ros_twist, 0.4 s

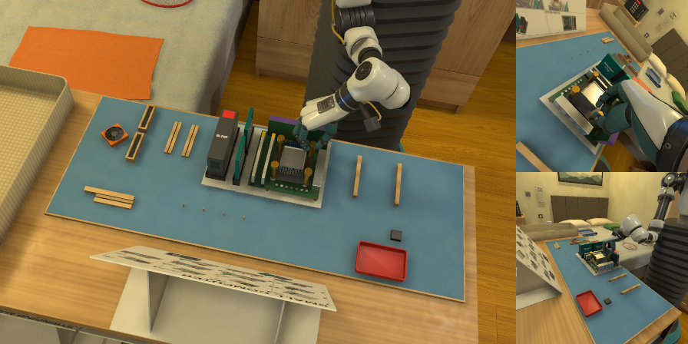R 450 -313 103, 2 0 -100, -7 -100 0, 11, tips 20 36 122, 23 63 126, 6 62 125, -10 41 62, -22 40 55. Base. Camera 1173 -599 1113, -54 12 -83, 14 99 5

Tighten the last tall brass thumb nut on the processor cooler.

twist: {linear: {x: -0.001, y: 0.001, z: 0.001}, angular: {x: 0.00, y: 0.00, z: 0.00}}
gripper: {position: 0.027}
thumb: {thumb_x: -0.001, thumb_y: 0.002, thumb_z: 0.001}
index: {index_x: 0.000, index_y: -0.004, index_z: 0.000}
middle: {middle_x: 0.000, middle_y: 0.000, middle_z: 0.003}
ring: {ring_x: 0.000, ring_y: 0.000, ring_z: 0.003}
little: {little_x: -0.001, little_y: 0.000, little_z: 0.004}
cmd_vel: {linear: {x: 0.000, y: 0.000}, angular: {z: 0.000}}
